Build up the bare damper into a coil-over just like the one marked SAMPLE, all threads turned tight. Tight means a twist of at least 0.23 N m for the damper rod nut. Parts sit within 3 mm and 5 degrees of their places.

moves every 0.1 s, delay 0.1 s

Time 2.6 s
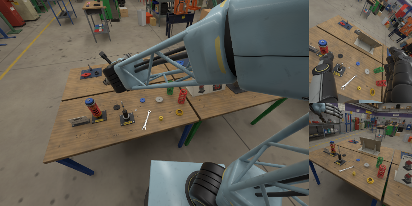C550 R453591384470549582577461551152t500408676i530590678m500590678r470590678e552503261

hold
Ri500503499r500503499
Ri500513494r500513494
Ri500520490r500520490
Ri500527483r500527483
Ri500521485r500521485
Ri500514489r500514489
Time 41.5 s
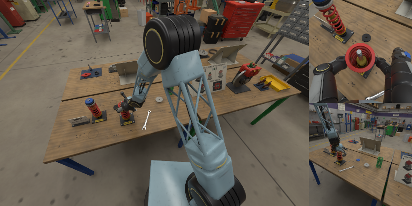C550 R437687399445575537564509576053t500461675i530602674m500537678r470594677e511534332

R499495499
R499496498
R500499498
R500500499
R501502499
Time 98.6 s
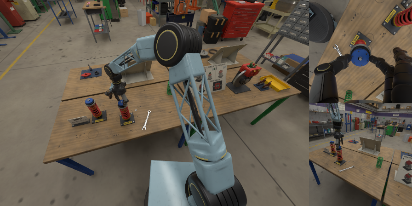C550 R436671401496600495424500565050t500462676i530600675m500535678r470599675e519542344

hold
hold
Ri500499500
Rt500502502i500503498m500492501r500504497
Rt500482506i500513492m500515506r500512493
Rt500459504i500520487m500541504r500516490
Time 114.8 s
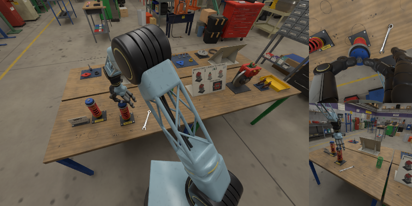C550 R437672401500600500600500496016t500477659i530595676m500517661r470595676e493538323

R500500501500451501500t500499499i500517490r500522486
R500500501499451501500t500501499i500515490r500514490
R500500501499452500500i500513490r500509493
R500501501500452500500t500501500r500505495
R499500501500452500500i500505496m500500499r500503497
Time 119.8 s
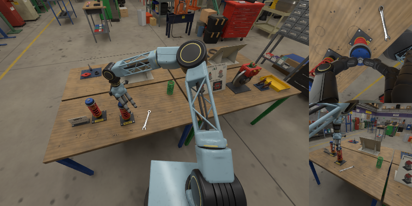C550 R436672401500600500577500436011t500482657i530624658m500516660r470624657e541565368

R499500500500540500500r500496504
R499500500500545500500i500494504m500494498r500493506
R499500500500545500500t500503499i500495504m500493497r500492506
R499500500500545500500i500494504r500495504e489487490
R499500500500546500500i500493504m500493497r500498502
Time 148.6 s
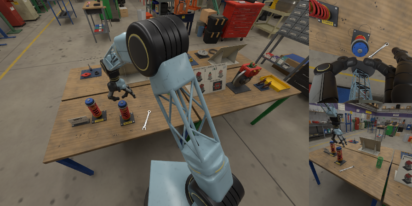C550 R438658398500600500587500548017t500479658i530601673m500519661r470601673e502533323

R523471473t500489501i500514491m500510499r500514491
R520481477t500489501i500512491m500511500r500512491
R512491485t500488505i500508493m500511503r500508493
R505497494t500488510i500506495m500511509r500506495
Rt500493507m500508508
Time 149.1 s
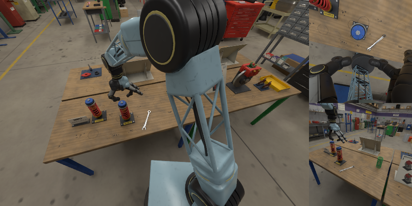C550 R447647388500600501588500548048t500463661i530622659m500534662r470622659e512521311

hold
Rt500499501
hold
hold
hold
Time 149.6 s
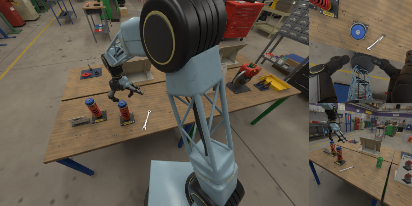C550 R447647388500600500587500548060t500457668i530624657m500541669r470625657e512521311

hold
hold
hold
hold
hold
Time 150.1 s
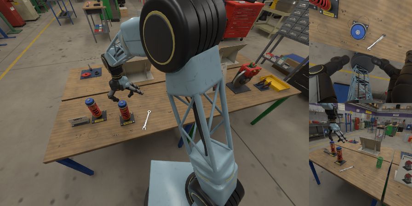C550 R447647388500600500587500548060t500458667i530624657m500541669r470625657e512521311

hold
hold
hold
hold
hold
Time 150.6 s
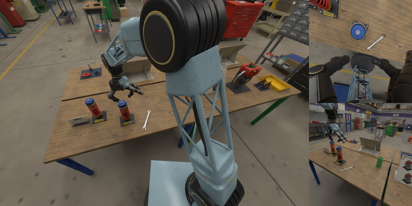C550 R447647388500600500587500549060t500458667i530624657m500541669r470625657e512521311

done
